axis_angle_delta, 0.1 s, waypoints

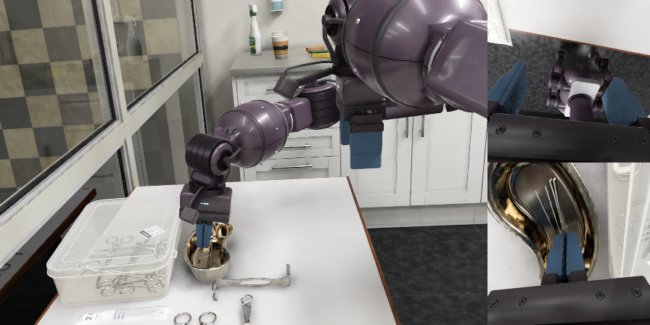R 868 -2 48, 16 0 -99, 99 2 16, 2. L 595 195 285, 0 0 -100, 0 -100 0, 94. Camera 691 864 505, 9 -94 -33, -99 -7 -8

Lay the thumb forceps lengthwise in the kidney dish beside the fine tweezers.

right position: 0.0 0.0 -2.0; rotation: 0.43 0.58 -0.69 0.5; gripper: 0.0
left position: 0.0 0.0 0.0
